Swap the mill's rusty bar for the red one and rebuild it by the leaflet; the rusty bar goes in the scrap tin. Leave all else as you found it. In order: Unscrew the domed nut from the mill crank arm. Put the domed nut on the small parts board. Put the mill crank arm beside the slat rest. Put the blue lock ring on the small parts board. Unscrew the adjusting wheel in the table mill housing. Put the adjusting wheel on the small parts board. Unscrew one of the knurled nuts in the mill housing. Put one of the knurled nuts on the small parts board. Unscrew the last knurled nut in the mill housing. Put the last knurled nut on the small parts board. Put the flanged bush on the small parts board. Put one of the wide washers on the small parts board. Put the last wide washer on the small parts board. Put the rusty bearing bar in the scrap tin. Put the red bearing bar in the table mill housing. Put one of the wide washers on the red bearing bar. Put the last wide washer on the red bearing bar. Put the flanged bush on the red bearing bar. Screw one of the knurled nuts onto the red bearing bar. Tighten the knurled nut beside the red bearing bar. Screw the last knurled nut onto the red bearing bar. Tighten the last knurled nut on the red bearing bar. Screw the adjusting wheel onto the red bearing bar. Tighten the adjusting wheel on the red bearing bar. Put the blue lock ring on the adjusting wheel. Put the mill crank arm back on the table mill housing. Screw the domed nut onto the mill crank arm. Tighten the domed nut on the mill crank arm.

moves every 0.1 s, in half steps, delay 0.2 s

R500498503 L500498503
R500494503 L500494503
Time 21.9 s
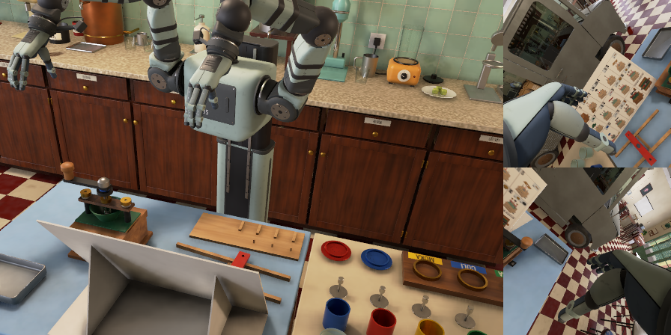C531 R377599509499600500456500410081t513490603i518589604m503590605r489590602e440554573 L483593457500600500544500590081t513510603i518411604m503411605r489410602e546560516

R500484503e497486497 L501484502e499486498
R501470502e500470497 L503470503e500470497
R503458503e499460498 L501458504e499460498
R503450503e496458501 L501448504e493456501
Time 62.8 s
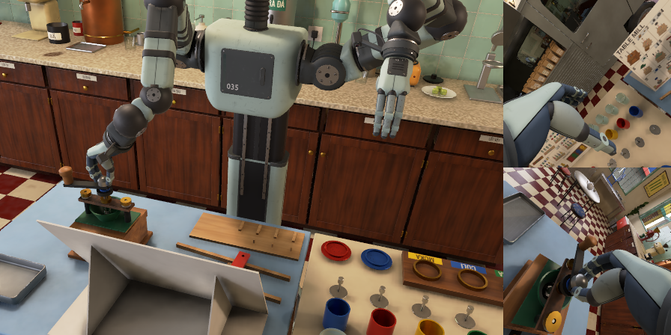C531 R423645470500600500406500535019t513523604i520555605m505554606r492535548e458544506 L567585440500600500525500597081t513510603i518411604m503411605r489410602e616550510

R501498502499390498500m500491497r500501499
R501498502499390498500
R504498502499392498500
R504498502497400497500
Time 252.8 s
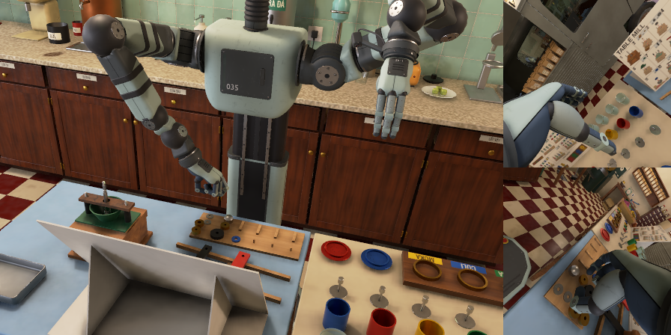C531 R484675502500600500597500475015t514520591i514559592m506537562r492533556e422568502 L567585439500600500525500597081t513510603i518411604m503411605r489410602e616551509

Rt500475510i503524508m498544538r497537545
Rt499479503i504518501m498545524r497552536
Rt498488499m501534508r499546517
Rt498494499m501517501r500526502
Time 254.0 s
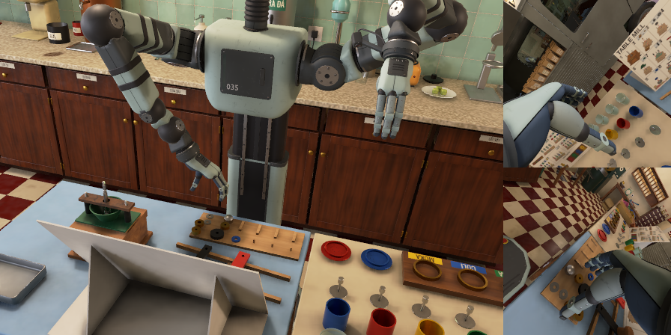C531 R481670501500600500597500475073t512494604i518578605m504582605r489582602e421563504 L567585439500600500525500597081t513510603i518411604m503411605r489410602e616551509

R422440459502520499500i500495500m500489500r500489500
R418442458500544500500t500503498i500496500m500495500r500496500
R421444458500568500500t500506500i500498500m500495500r500495500
R421448458500588500500t500505500
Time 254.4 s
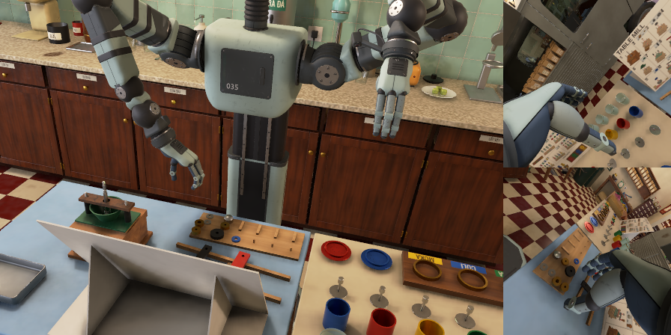C531 R463655492500600500590500457051t513504605i517567605m504569605r489569602e410548524 L567585440500600500525500597081t513510603i518411604m503411605r489410602e616551509

R418454458500598503500t500505500
R416460456501602502500t500504500
R414468453501602502500t500501500i500499500
R411476450500596503500t500505500i500496500m500498500
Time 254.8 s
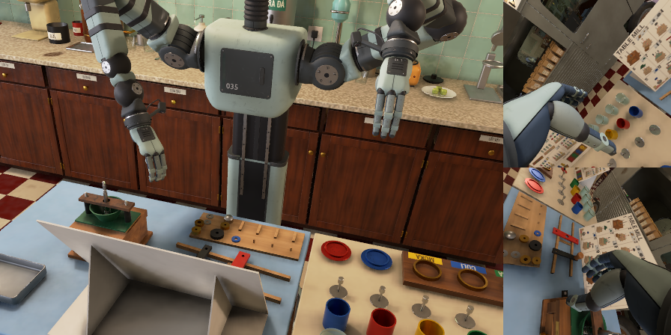C531 R447645484500600500549500413044t513509605i517566605m504566605r489566602e408541535 L567585440500600500525500597081t513510603i518411604m503411605r489410602e616551509

R410486452500582503500t500502500i501500500m500499500
R423506458498558501500t500505500i500498500m500499500
R441528469500536500500t500501500i500502500m500501500
R464548486501518502500t500499500
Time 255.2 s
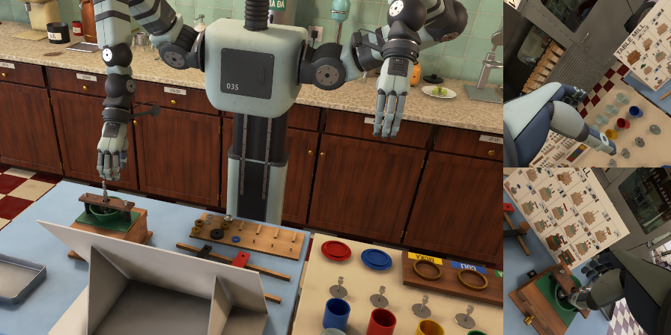C531 R428641473500600500485500401039t513513605i518564605m504565605r489566602e419533535 L568585439500600500525500597081t513510603i518411604m503411605r489410602e616551509

R487560498t500499500
R500558503t500499500
R501548504
R501536504
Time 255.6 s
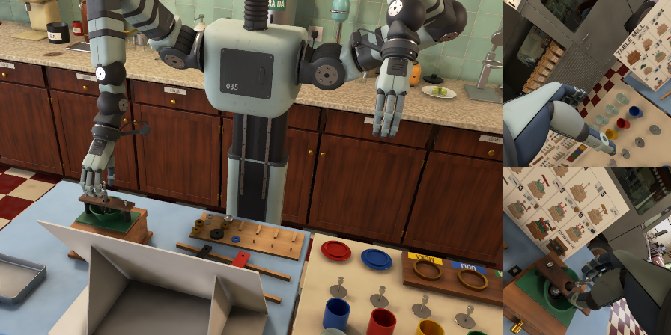C531 R422652470500600501473501404040t513513605i518565605m504566605r489566602e418540525 L567585440500600500525500597081t513510603i518411604m503411605r489410602e616551509

R500526503
R500512503
hold
R500500503
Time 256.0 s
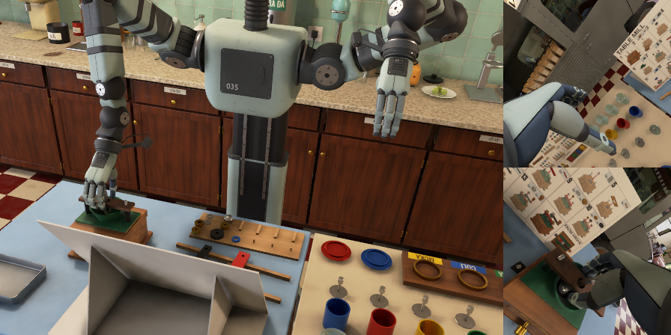C531 R422659470500600500474500404040t513513605i518565605m504566605r489566602e416546519 L567585440500600500525500597081t513510603i518411604m503411605r489410602e616551509

hold
Rt500502500i500498500m500498500r500498500
Rt500505500i500495500m500495500r500495500
Ri500495500r500495500
Rt500505500i500495500m500495500r500494500
Rt500505500i500495500m500495500r500494500
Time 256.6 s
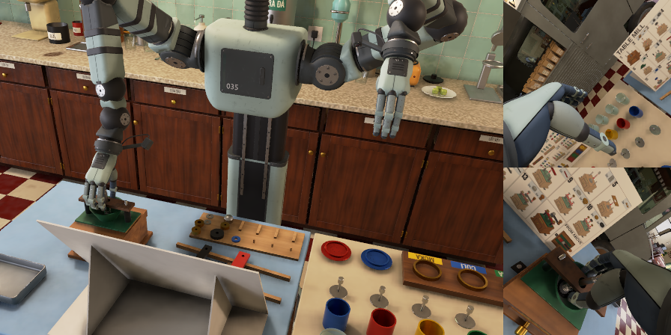C531 R422659470500600500474500404034t513516605i518562605m504563605r489563602e416547519 L567585440500600500525500597081t513510603i518411604m503411605r489410602e616551509

Ri500495500m500495500r500494500
Rt500500499i500499500m499500500r500499500
Rt501511497i500494498m500498499r500497499
Rt502522494i500489497m500495498r501495499
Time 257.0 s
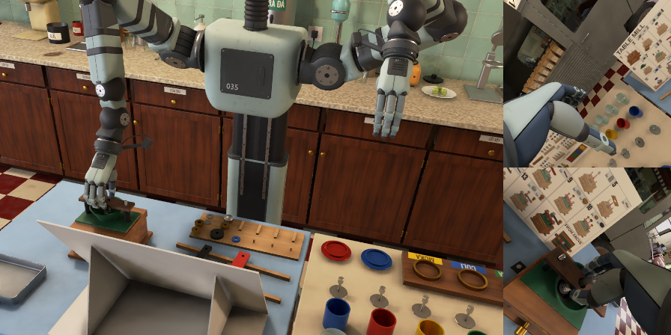C531 R422659470500600500474500404027t513519605i518559606m504559606r489558603e416547519 L567585440500600500525500597081t513510603i518411604m503411605r489410602e616551509

Rt503529490i499484495m500492497r501495498
R500496503t503527490m500492497
R500488503t502527490i499483495m500491497r500494498
R500476503r500495499
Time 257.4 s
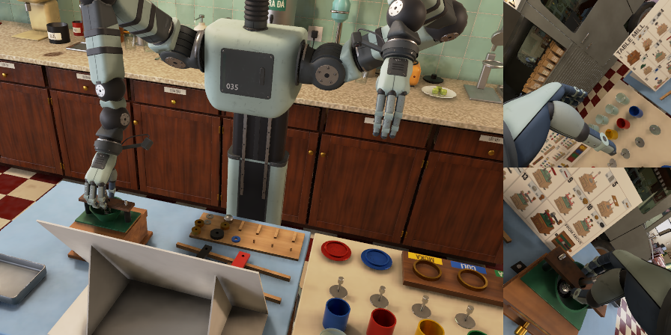C531 R422659470500600500474500403025t513521604i518558605m503559605r490558603e416547519 L567585440500600500525500597081t513510603i518411604m503411605r489410602e616551509

R500460503e502474527
R500446503e505464536
R500434503e513456542
R494432500e516458542
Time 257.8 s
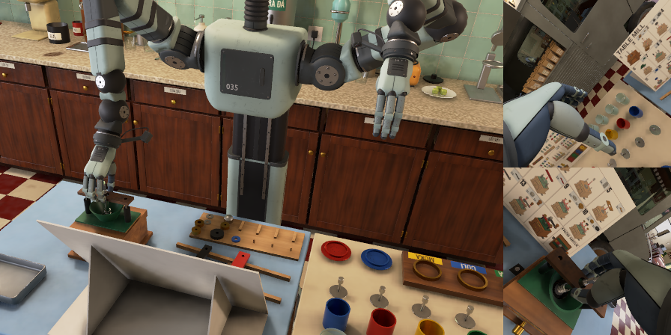C531 R422653470500600500474500403024t513521604i517558605m503558605r489558602e416543523 L567586439500600500525500597081t513510603i518411604m503411605r489410602e616551509

R467452484e498482531
R437478465e478508514
R415504452e465530493
R405524450e462544478
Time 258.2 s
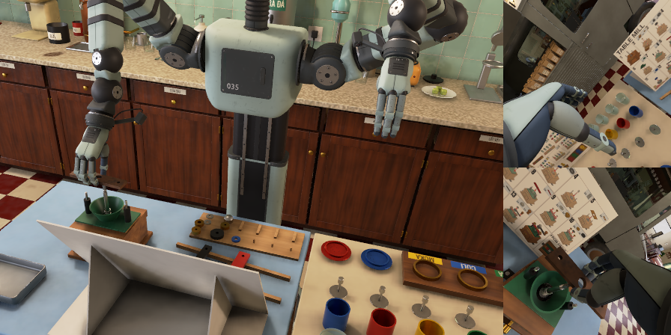C531 R418641468500600500473500404024t513521604i517558605m503558605r489558602e418535531 L568585440499600500525500597081t513510603i518411604m503411605r489410602e616551509

R408540453e464556468
R414548456
R419554459
R423560461
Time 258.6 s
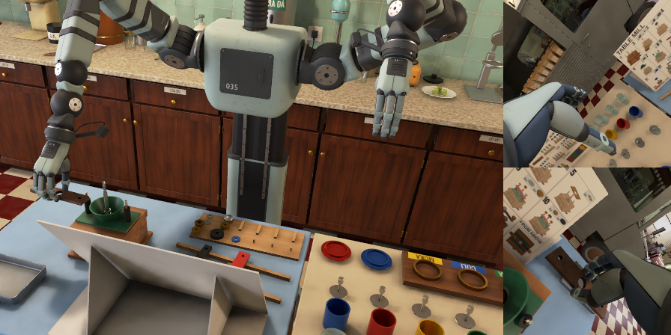C531 R398648456500600501474501404024t513521604i517558605m503558605r489558602e410544528 L567585439500600500525500597081t513510603i518411604m503411605r489410602e616551509

R425566462498502501500
R426568461
R429572461
R433572463
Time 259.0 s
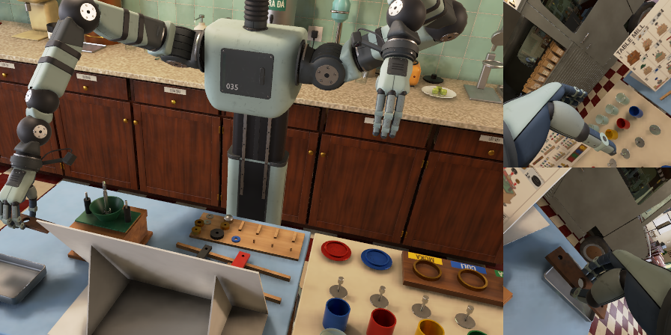C531 R381662448500600501473501404024t513521604i517558605m503558605r489557602e404561520 L567585440500600500525500597081t513510603i518411604m503411605r489410602e616551509

R447568472t500527490r500495499
R462562480
R482548489
R497532497
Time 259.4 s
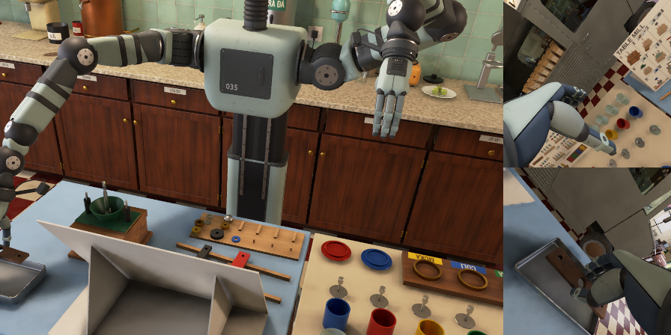C531 R367677440500600501473501404024t513521604i517558605m503558605r489557602e403584513 L567585439500600500525500597081t513510603i518411604m503411605r489410602e616551509

R501514502
hold
hold
hold
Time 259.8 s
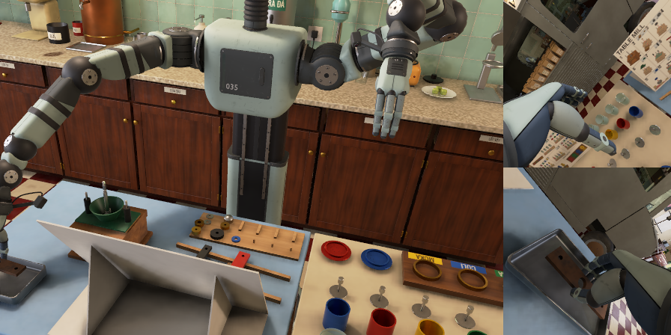C531 R366684439500600500472500404024t513521604i517558605m503558605r489557602e404596512 L567585440500600500525500597081t513510603i518411604m503411605r489410602e616551509

R501498502
R499504498
R493516495500498500500
R493524495498496501500
R497528500
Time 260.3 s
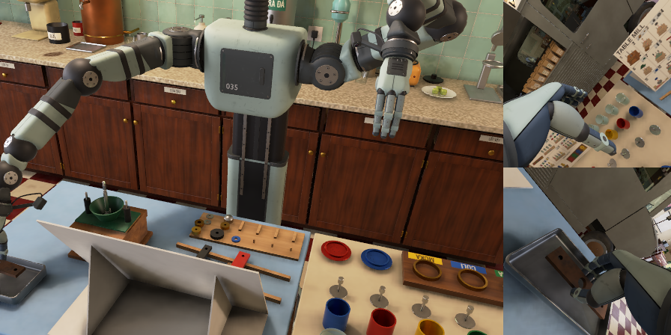C531 R365685439500600500472500404024t513521604i517558605m503558605r489557602e404597512 L567585440500600500525500597081t513510603i518411604m503411605r489410602e616551509

R501524502t499527490
R503520503
R503514503
R502510506
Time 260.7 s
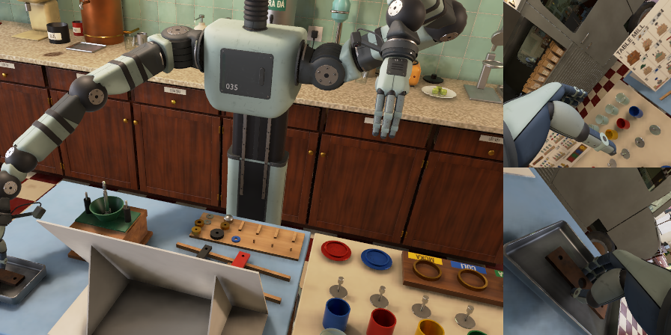C531 R364691438500600500474500403024t513521604i517558605m503558605r489557603e406608513 L567585440500600500525500597081t513510603i518411604m503411605r489410602e616551509

hold
hold
hold
Rt500515496i500492498m501496499r501497499
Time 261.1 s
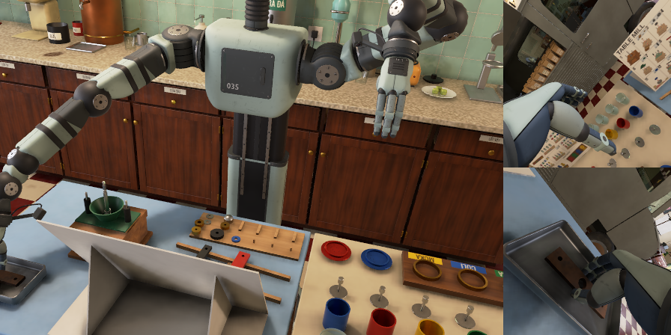C531 R364691438500600499474499404024t512520604i517557605m503558605r489557603e407612513 L568585440500600500525500597081t513510603i518411604m503411605r489410602e616551509

Rt500501500i500501500m500500501r500500501
Rt500499500m500501500r500501500
Ri500501500
Rt500499500i500501500m500501500r500501499
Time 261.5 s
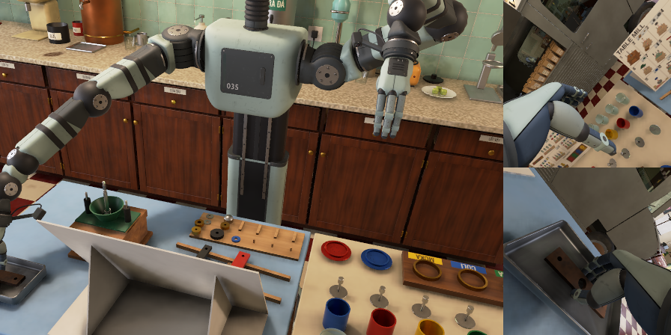C531 R364691437500600499474499404026t512519604i517558605m503558605r489558603e407612513 L567585440500600500525500597081t513510603i518411604m503411605r489410602e616551509

Rt500499500m500501500r500501500
Rt500495500i500506500m500505500r500505500
Rt500493500i500508500m500508500r500506500
Rt501493500i500509500m500508500
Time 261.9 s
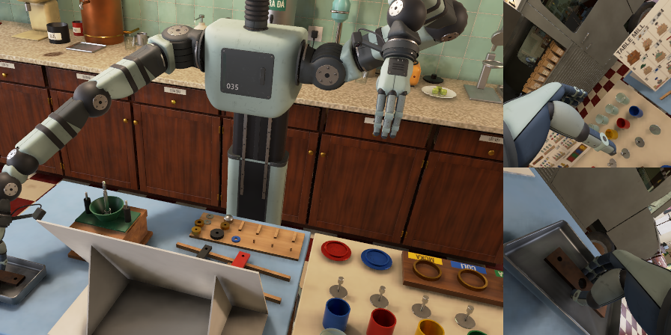C531 R364691437500600499474499404028t512519604i517559605m503559605r489560603e407612513 L567585440500600500525500597081t513510603i518411604m503411605r489410602e616551509

Rt501493500m500507500r501502499
R502498509i501506500
R502478509
R501448504502498499500t500500501i500499500m500497500
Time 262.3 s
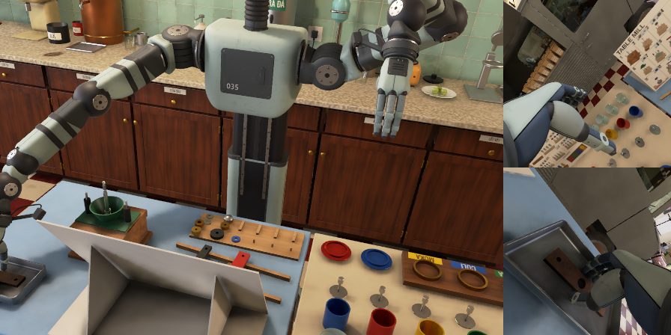C531 R364691437500600499474499404040t512514604i517566605m503567605r489565602e407612513 L567585440500600500525500597081t513510603i518411604m503411605r489410602e616551509

R502420506502492499500t500510500i500495500m500498500
R514402507500482500500t500502500i500499500m500499500
R528396507500474500500t500501500i500497500m500497500
R548404506500470500500t500498500
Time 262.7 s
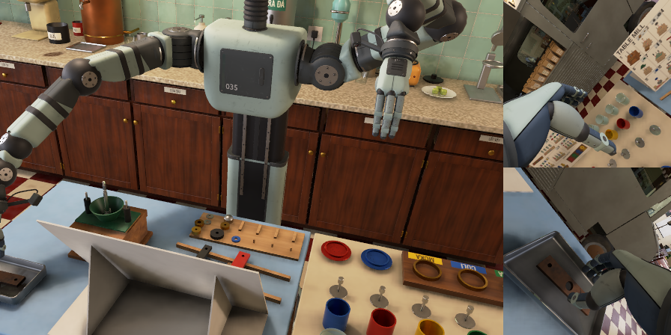C531 R365679438500600500478500402038t513515604i518566605m503567605r490565602e404597512 L567585439500600500525500597081t513510603i518411604m503411605r489410602e616551509

R568418507502468499500
R586440507502468499500
R599460509502470499500
R607478510500472500500
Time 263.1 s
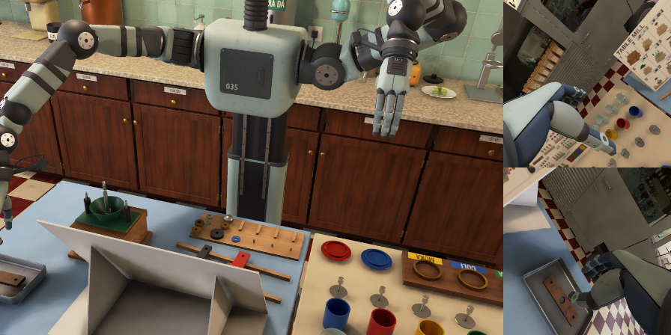C531 R377660439500600500501500400037t513515604i518564605m503564605r490565602e403575515 L567585440500600500525500597081t513510603i518411604m503411605r489410602e616551509

R608490511499474498500
R610496510500476497500
R609498509502476499500
R609498509500476500500e532480485
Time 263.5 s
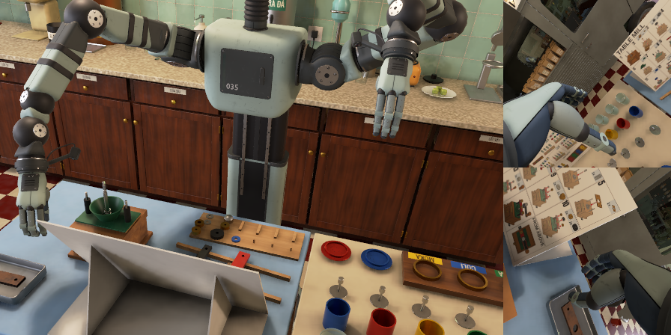C531 R400656441500600500522500402037t513515604i518564605m503564605r490565602e409562514 L567585440500600500525500597081t513510603i518411604m503411605r489410602e616551509

R610498510500476500500
R608498511500476500500
R607500510500476500500
R607498510500476497500
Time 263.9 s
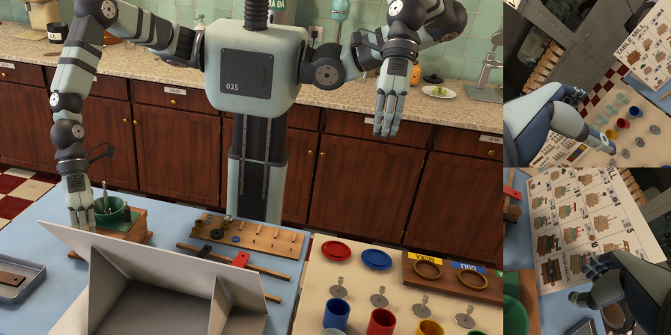C531 R427656442499600500542500409037t513515604i518564605m503564605r490565602e419555510 L567585440500600500525500597081t513510603i518411604m503411605r489410602e616551509

R607498510500476497500
R607498510500476500500
R607498510500476500500
R607498510500476500500
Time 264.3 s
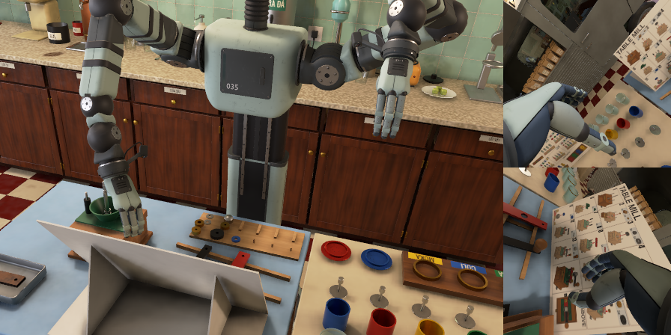C531 R448656443500600500556500417037t513515604i518564605m503564605r490565602e427553507 L567585440500600500525500597081t513510603i518411604m503411605r489410602e616551509

R608498511499476498500
R607502510499476498500
R607506510500474500500
R601518509500472500500
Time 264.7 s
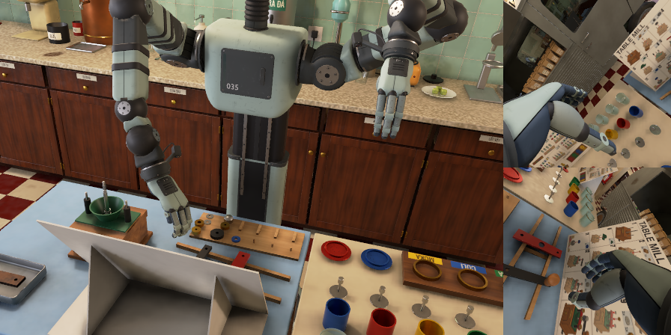C531 R472656445500600500570500429037t513515604i518564605m503564605r490565602e439552502 L568585440500600500525500597081t513510603i518411604m503411605r489410602e616551509

R596538509500470500500
R582558508499468498500
R565578507500468497500
R543586507500472500500
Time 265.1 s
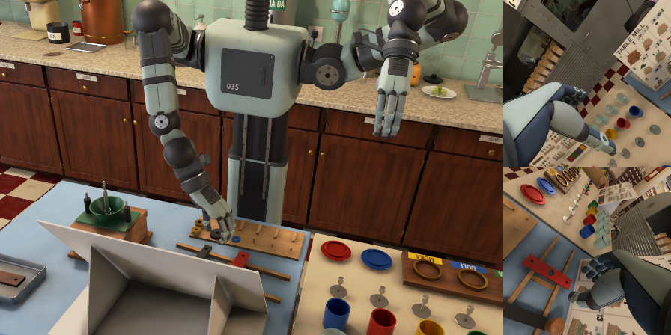C531 R496664446499600500586500448037t513515604i518564605m503564605r490565602e453562496 L568585440500600500525500597081t513510603i518411604m503411605r489410602e616551509

R522582507500476500500e503588479
R510564505499484498500e485574486
R500544503499492498500
R497524503
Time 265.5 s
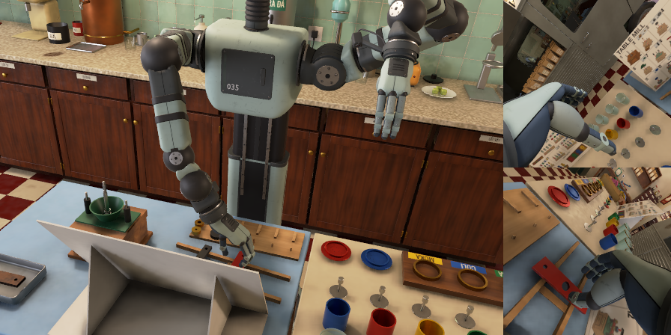C531 R503682447500600500593500464037t513515604i518564605m503564605r490565602e455579491 L567586439500600500525500597081t513510603i518411604m503411605r489410602e616551509

hold
R500500503
hold
hold
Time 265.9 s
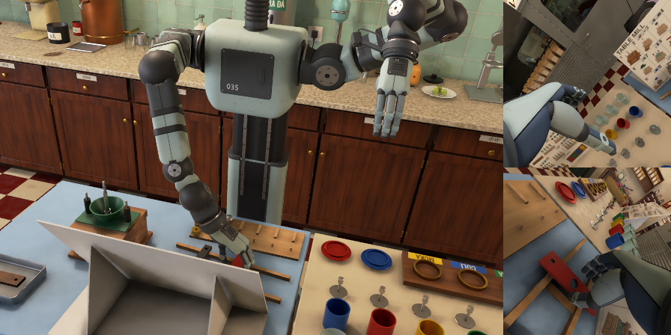C531 R503685447500600500594500465037t513515604i518564605m503564605r490565602e455583490 L567585440500600500525500597081t513510603i518411604m503411605r489410602e616551509

R498510504t500498500i500502500m500502500r500501500
R498520504500502500500
R500522503
R500518503
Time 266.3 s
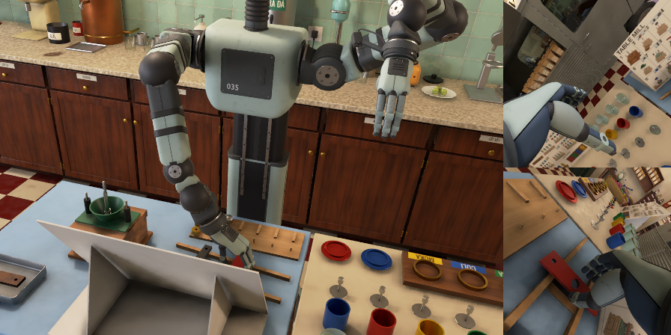C531 R503687447500600500594500465038t513514604i518565605m503565605r490565602e455584490 L567585440500600500525500597081t513510603i518411604m503411605r489410602e616551509

R498510504
hold
hold
hold
